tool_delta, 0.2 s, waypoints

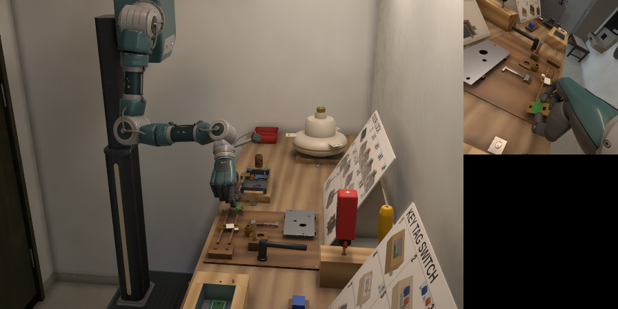R -2 666 1376, 19 98 -6, -15 -3 -99, 12, tips 17 28 107, 18 65 108, 6 45 65, -10 43 57, -22 41 52. Base. Camera 693, -1 35 94, 100 2 0

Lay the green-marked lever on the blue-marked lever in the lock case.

R500501500499500500488t500503498i501496498m500500500r500500500l500500500 B500500500
